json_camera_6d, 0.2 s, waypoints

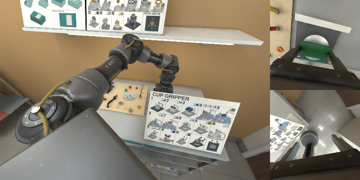R 538 139 226, 0 72 69, 72 48 -50, 110. L 194 59 741, 0 72 70, 99 12 -12, 99. Base. Head 44 44. Camera 633, 0 -72 -70
{"right": {"position": [0.538, 0.139, 0.226], "rotation": [0.689, -0.503, 0.521, 0.725, 0.479, -0.495], "gripper": 0.110}, "left": {"position": [0.194, 0.059, 0.741], "rotation": [0.164, -0.686, 0.709, 0.986, 0.117, -0.115], "gripper": 0.099}, "base": [0.000, 0.000, 0.000], "head": [0.759, 0.769]}

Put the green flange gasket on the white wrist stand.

{"right": {"position": [0.538, 0.139, 0.226], "rotation": [0.689, -0.504, 0.521, 0.725, 0.479, -0.495], "gripper": 0.110}, "left": {"position": [0.195, 0.063, 0.745], "rotation": [0.164, -0.686, 0.708, 0.986, 0.117, -0.115], "gripper": 0.089}, "base": [0.000, 0.000, 0.000], "head": [0.759, 0.769]}
